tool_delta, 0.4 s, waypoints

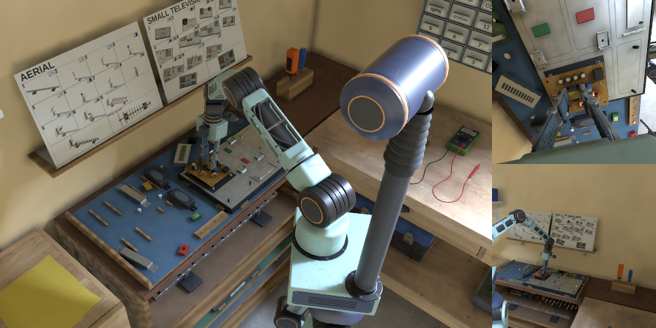R -117 1213 1332, -10 99 -11, 76 0 -65, 27. Base. Camera 1299, 1 68 74, 100 -1 0

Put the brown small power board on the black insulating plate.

R504506505499501500473 B500500500
